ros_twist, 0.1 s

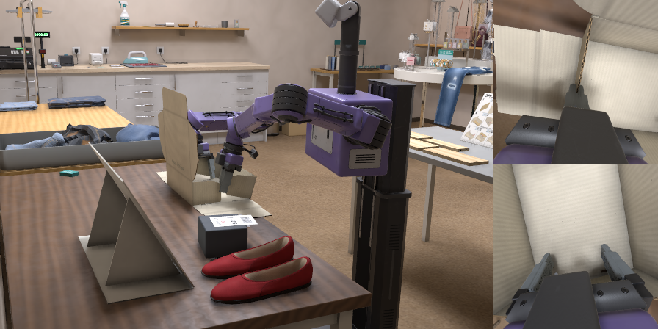R 506 -235 828, -8 39 -92, 98 17 -1, 94. L 462 6 851, 25 4 -97, 18 -98 0, 2. Base. Camera 809 1802 1379, -22 -95 -24, -97 23 2

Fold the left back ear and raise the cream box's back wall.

right_twist: {linear: {x: -0.002, y: -0.002, z: -0.004}, angular: {x: 0.00, y: 0.00, z: 0.00}}
right_gripper: {position: 0.094}
left_twist: {linear: {x: 0.010, y: -0.028, z: 0.037}, angular: {x: 0.00, y: 0.03, z: -0.03}}
left_gripper: {position: 0.016}
cmd_vel: {linear: {x: 0.000, y: 0.000}, angular: {z: 0.00}}
